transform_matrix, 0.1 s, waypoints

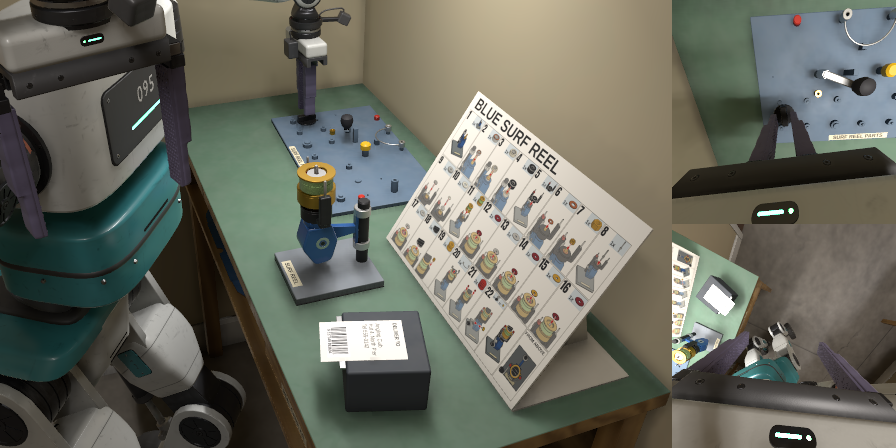R 243 -278 405, 0 0 -100, -63 -78 0, 128. L 191 671 51, 0 0 -100, 58 -82 0, 24. Base. Camera 552 -786 757, -16 81 -56, 98 20 1
right matrix: 0.776 -0.631 0.001 0.243 -0.631 -0.776 0.003 -0.278 -0.001 -0.003 -1.000 0.405; gripper: 0.128
left matrix: 0.816 0.578 0.000 0.191 0.578 -0.816 0.002 0.671 0.001 -0.002 -1.000 0.051; gripper: 0.024
base: 0.000 0.000 0.000

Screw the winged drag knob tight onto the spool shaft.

right matrix: 0.778 -0.629 0.000 0.243 -0.629 -0.778 0.000 -0.278 0.000 0.000 -1.000 0.405
left matrix: 0.818 0.575 -0.001 0.191 0.575 -0.818 0.001 0.670 0.000 -0.002 -1.000 0.048
